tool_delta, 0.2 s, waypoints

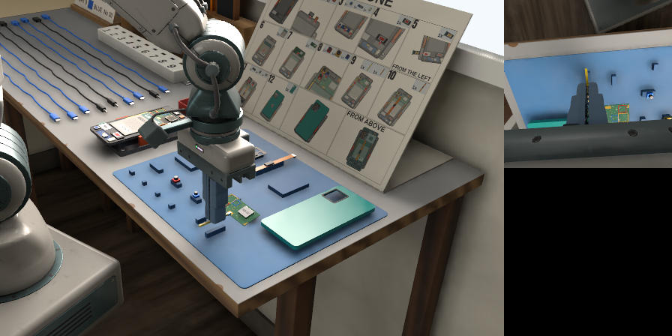R -35 470 682, 1 100 0, -63 0 78, 2. Camera 509, 2 50 86, 100 -3 0

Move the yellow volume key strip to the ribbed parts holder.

R500502509500500500498
